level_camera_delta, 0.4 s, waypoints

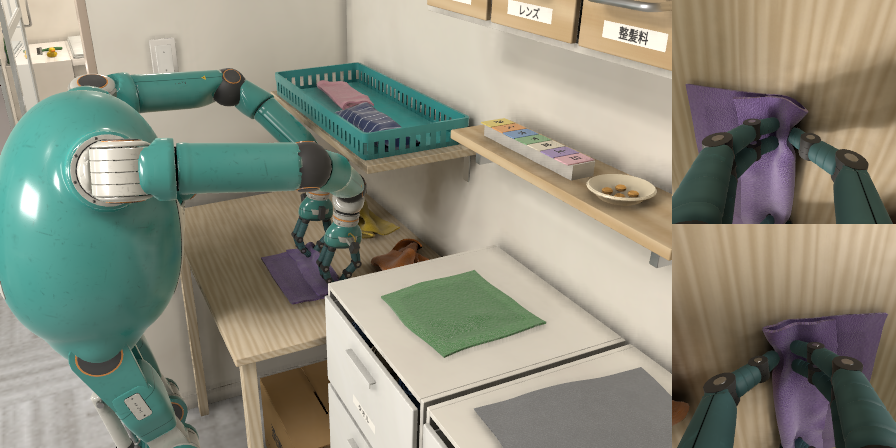R -18 847 1453, -15 99 -5, -91 -15 -38, 12, tips 0 -14 146, 12 15 148, -12 16 147. L -85 848 1605, -14 99 -7, 91 16 39, 8, tips 0 12 143, 12 -13 145, -12 -13 145. Base. Camera 868, -1 43 90, 100 3 0

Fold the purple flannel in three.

R499502499500500501489t500506498i500491498m500492498 L500501500500500500492t500489496i500509497m500508497 B500500500
